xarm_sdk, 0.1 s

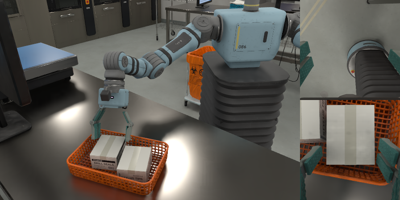R 505 -572 64, 46 -9 -88, -22 -98 -1, 91. L 552 212 0, 0 0 -100, 0 -100 0, 120. Camera 1148 -455 529, -88 1 -47, 3 100 -3
right.set_servo_cartesian([505.0, -572.1, 64.4, -179.5, -27.7, -12.7])
right.set_gripper_position(641)
left.set_servo_cartesian([552.0, 211.6, 0.4, -179.9, 0.0, -0.1])
left.set_gripper_position(850)

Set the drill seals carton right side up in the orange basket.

right.set_servo_cartesian([501.7, -570.5, 110.8, -179.5, -27.7, -12.6])
right.set_gripper_position(847)
left.set_servo_cartesian([551.9, 211.9, 0.5, -180.0, 0.0, -0.1])
